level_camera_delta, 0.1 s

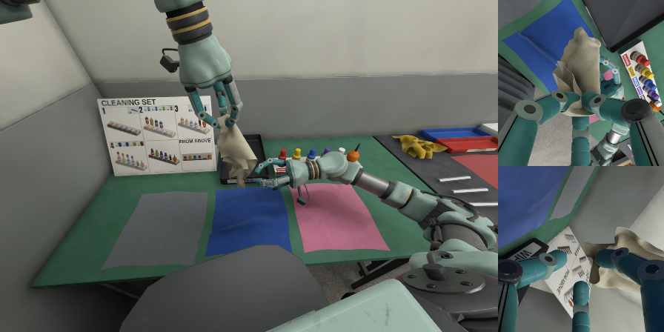R 37 402 367, -98 17 -6, -17 -98 -1, 34, tips 0 -25 147, 22 13 147, -22 13 147. L -52 176 330, 20 98 10, -3 -10 99, 1, tips 0 9 145, 7 -5 145, -7 -5 144. Base. Head -17 43. Camera 507, 0 68 73, 100 0 0

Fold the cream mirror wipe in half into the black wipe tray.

R503499498t500500500i500500500m500500500 L501499500497483499499t500490495i488508492m511506494 B500500500 E500500
